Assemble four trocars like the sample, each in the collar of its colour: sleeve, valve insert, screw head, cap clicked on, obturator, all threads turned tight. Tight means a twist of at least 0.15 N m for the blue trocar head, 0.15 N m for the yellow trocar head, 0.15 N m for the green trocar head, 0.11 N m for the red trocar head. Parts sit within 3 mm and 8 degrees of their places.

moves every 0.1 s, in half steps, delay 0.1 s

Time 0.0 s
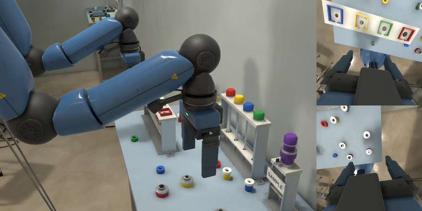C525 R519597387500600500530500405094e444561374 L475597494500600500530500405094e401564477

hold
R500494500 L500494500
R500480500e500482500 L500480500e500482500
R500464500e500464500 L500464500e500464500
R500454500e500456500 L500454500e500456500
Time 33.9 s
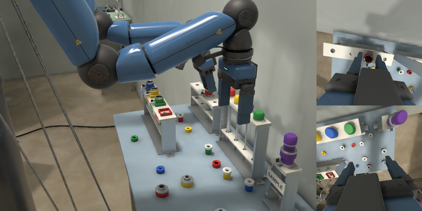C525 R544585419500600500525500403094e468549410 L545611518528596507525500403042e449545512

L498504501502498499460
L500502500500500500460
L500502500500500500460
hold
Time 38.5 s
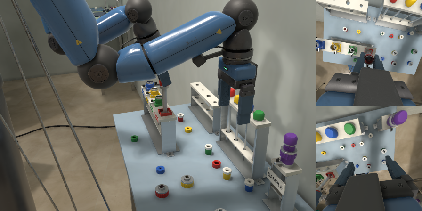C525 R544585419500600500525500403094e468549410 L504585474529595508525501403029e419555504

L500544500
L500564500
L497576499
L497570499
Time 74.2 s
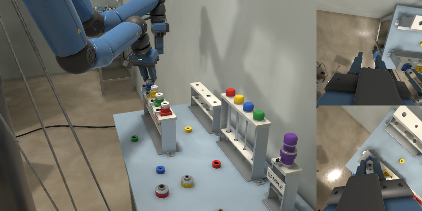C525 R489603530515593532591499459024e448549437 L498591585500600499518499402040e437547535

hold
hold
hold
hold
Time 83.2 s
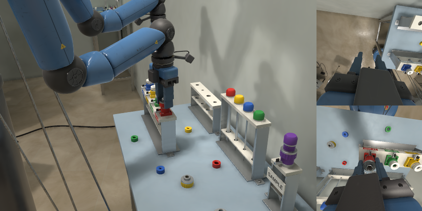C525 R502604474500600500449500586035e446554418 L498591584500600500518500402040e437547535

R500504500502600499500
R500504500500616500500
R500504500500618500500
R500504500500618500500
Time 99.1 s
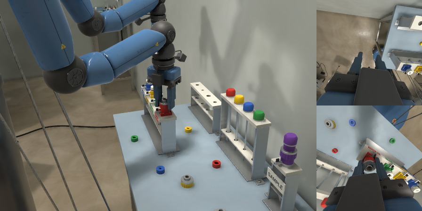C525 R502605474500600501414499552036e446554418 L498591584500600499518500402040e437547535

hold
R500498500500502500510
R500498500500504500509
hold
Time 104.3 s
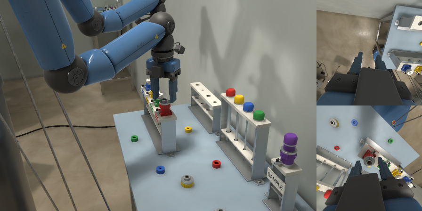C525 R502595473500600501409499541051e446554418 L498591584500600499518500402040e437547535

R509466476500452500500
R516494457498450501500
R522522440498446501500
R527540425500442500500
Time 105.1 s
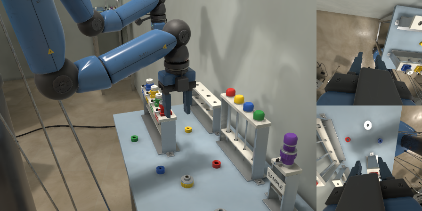C525 R513604446499600500411500454051e442555410 L498591584500600499518500402040e437547535

R535550411499430498500
R535550411499430498500
R534550409499432498500
R536550408499432498500
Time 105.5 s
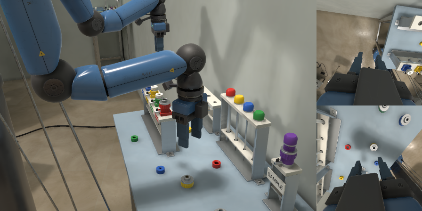C525 R520615426500600501446500416051e443555408 L498591584500600499518499402040e437547535

R537550410497430499500
R535548411497430499500
R535548411499430498500
R536546416499434498500
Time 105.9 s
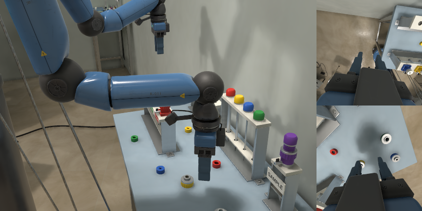C525 R528626406500600500496500400051e449554406 L498591584500600499518500402040e437547535

R531542423499440498500
R524532439499452498500
R519522458499468498500
R512512477497482499500
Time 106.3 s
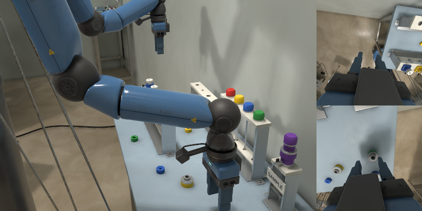C525 R534634393500600501531500405051e457553403 L498591584500600500518500402040e437547535

R505504492498492501500
hold
R500498500
hold
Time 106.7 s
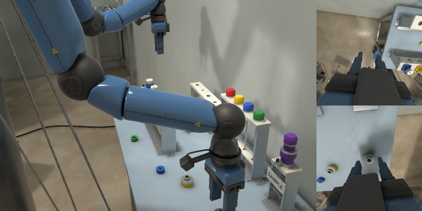C525 R534634392500600500535500406051e459552403 L498591584500600499518500402040e437547535

hold
hold
R500518500
R498538501
R498542501
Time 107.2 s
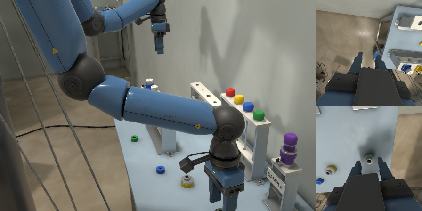C525 R534638392500600500535500406051e460552402 L498591584500600499518500402040e437547535

R500536500502502499460
R500522500502502499460
R500508500500500500460
hold
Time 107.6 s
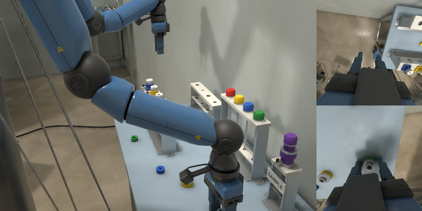C525 R534644392500600500534500406051e462551402 L498591584500600500518500402040e437547535

hold
hold
R500500500500500500461
hold
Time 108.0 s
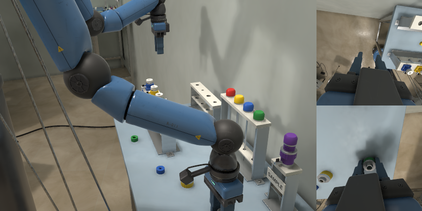C525 R534644392500600500534500406035e462551402 L498591584500600499518500402040e437547535

hold
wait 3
R498480501500488500500
R497458502500474500500
R496436509500456500500
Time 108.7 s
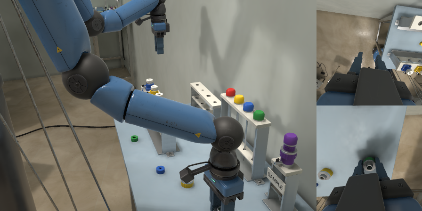C525 R534639392500600500543500410035e460552402 L498591584500600499518500402040e437547535

R493422516500440500500
R490420527500432500500
R486426539500426500500
R483434550500424500500
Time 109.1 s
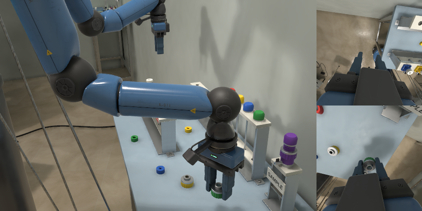C525 R532622398501600500581500442035e453554405 L498591584500600499518500402040e437547535

R479442562501426502500
R474452574501426502500
R471458583500424500500
R466466591500426500500
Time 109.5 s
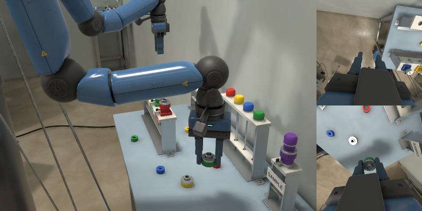C525 R526611413500600500600500495035e446555407 L498591584500600500518500402040e437547535

R466470595501428502500
R466470595501426502500
R466470595501426502500
R466472595501426502500
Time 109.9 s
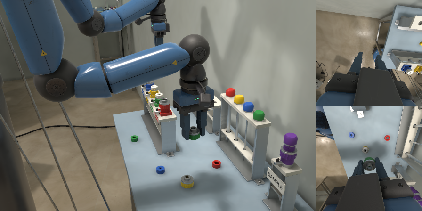C525 R519604434500600500587501550035e443555409 L498591584500600500518500402040e437547535

R467472597502426499500
R467470597502428499500
R465470598501428502500
R465470598501426502500
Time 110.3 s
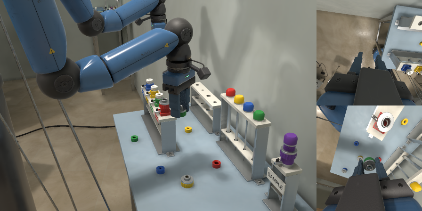C525 R511598455500600499547501588035e445555413 L498591584500600500518500402040e437547535

R467470597501426502500
R467470597501428502500
R467472597501428502500
R468472591503430501500
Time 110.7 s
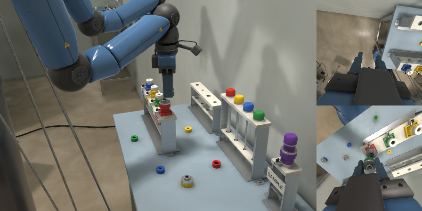C525 R503592476499600499492501600035e449553422 L498591584500600500518500402040e437547535

R471476583502434499500
R476494566500438500500
R483514545501444502500
R492526526503458501500
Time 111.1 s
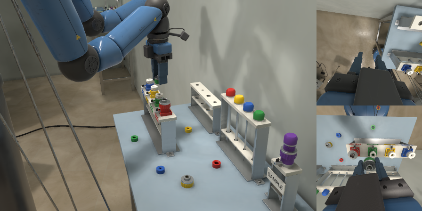C525 R498590491499600499447500585035e452551429 L498591585500600499518500402040e437547535

R496526509502472499500
R498516501500486500500
hold
hold
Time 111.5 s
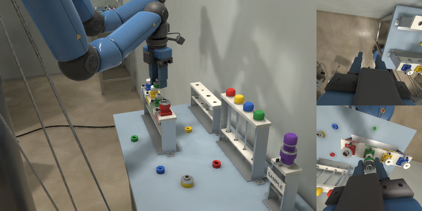C525 R498594492499600500436500577035e451551430 L498591584500600500518500402040e437547535

hold
hold
R499516498
R501530497502500499500
R500530496
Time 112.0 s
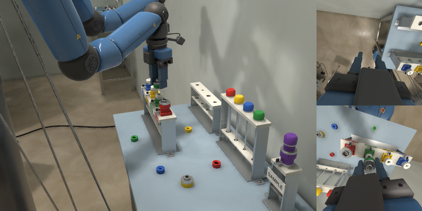C525 R497597492499600499437500577035e451551429 L498591584500600499518500402040e437547535

R499522498
R500518500
R500516500
R500514500
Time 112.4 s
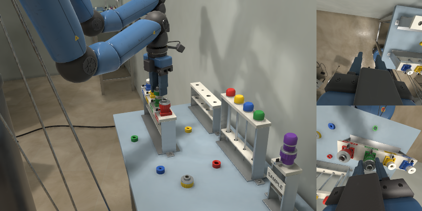C525 R497602492500600500436500577035e450552428 L498591584500600499518500402040e437547535

R500514500
hold
hold
R499506498
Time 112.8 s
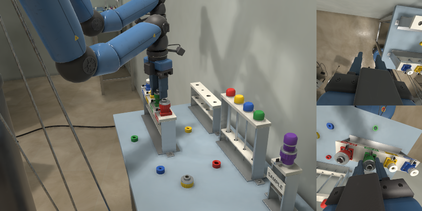C525 R498604492500600500436500577035e450552428 L498591584500600500518500402040e437547535

hold
R500506500500508500500
R500506500500548500500
R500506500500594500500
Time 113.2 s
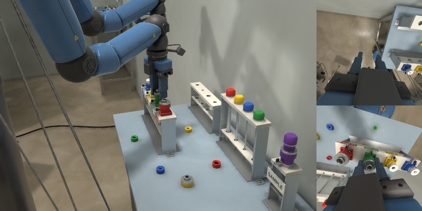C525 R498604492500600500449500586035e450551428 L498591584500600500518500402040e437547535

R500506500502614499500
R499506498502618499500
R499506498500618500500
R500506500500618500500
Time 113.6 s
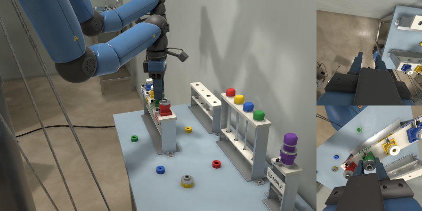C525 R497604492500600500533500594035e450552428 L498591584500600499518500402040e437547535

R499506498500618500500
R499506498500618500500
R499506498500618500500
R499506498500620500500
